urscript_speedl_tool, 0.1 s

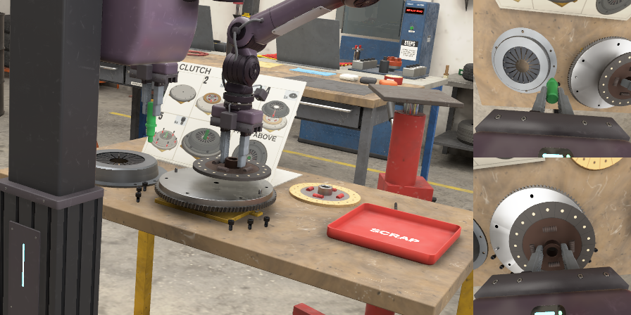R 26 385 1506, 0 100 0, 85 0 -53, 36. L -178 309 1625, 0 100 0, 85 0 -53, 21. Base. Camera 1296, 2 24 97, 100 -9 0

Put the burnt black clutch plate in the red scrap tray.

speedl(in_tool([0.063, 0.263, 0.000, 0.00, 0.00, 0.00]), a=5) # right
rq_move(196) # right
speedl(in_tool([0.001, 0.005, 0.000, 0.00, 0.00, 0.00]), a=5) # left
rq_move(255) # left
set_base([0.000, 0.000, 0.00])
